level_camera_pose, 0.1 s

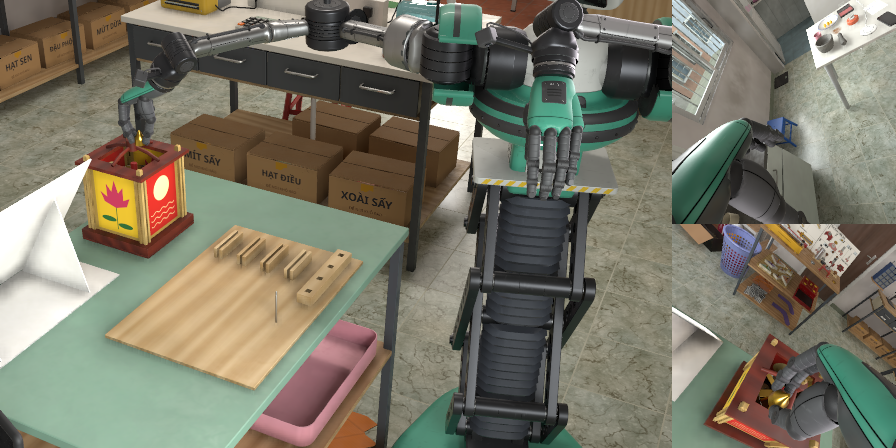R -384 785 1698, 1 100 -3, -89 2 46, 14, tips 15 31 124, 24 60 125, 6 61 125, -10 43 56, -22 41 51. L 308 573 1163, 0 100 0, 11 0 99, 96, tips 15 12 123, 21 -106 124, 4 -106 125, -13 -107 122, -28 -104 102. Base. Camera 1056, 2 50 87, 100 -3 0
R404696674501600497411502546014t500500500i500500500m500500500r500500500l500500500 L577643541500600500511500599096t500500500i500500500m500500500r500500500l500500500 B500500500

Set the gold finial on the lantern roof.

R399690685501600497410502544000t501516495i499493498m500492497
